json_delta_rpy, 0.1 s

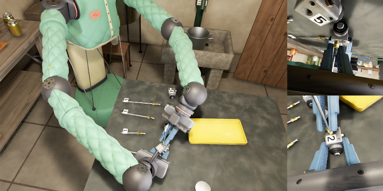R 988 -408 26, -21 81 -54, 97 25 0, 32. L 976 -378 56, -1 -74 -67, 100 -2 1, 11. Camera 1231 -762 786, -47 50 -73, 73 69 0

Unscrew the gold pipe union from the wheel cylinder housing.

{"right": {"position": {"x": -0.1, "y": -0.2, "z": 0.0}, "grip": 0.01}, "left": {"position": {"x": -0.4, "y": -0.3, "z": -0.4}, "rotation": {"roll": -0.1, "pitch": 0.2, "yaw": 4.5}, "grip": 0.00}}
